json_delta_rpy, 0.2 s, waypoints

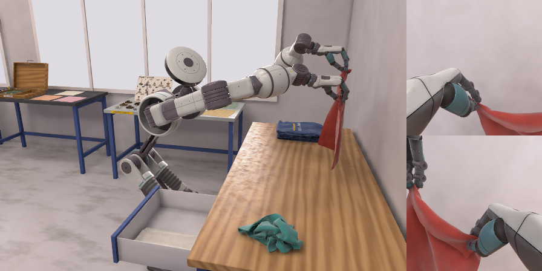R 995 24 1247, 49 35 -80, 87 -13 47, 0, tips 25 43 154, 31 64 155, 11 62 155. L 980 217 1366, 52 11 -85, -83 -19 -53, 0, tips 21 -55 152, 36 -68 155, 7 -59 152. Base. Camera 1018 -1728 1587, -38 87 -31, 92 40 0

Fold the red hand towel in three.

{"right": {"position": {"x": 12.2, "y": -0.1, "z": 13.6}, "rotation": {"roll": -6.7, "pitch": -1.4, "yaw": 1.6}, "thumb": {"thumb_x": 0.5, "thumb_y": 39.0, "thumb_z": -16.9}, "index": {"index_x": -2.9, "index_y": -24.9, "index_z": -12.0}, "middle": {"middle_x": -4.2, "middle_y": -12.5, "middle_z": -6.9}}, "left": {"position": {"x": 6.6, "y": 8.7, "z": -6.0}, "rotation": {"roll": 0.0, "pitch": 0.0, "yaw": -1.0}, "thumb": {"thumb_x": 4.8, "thumb_y": -30.0, "thumb_z": -15.1}, "index": {"index_x": -7.5, "index_y": 22.2, "index_z": -10.3}, "middle": {"middle_x": 0.2, "middle_y": 7.3, "middle_z": -4.1}}}
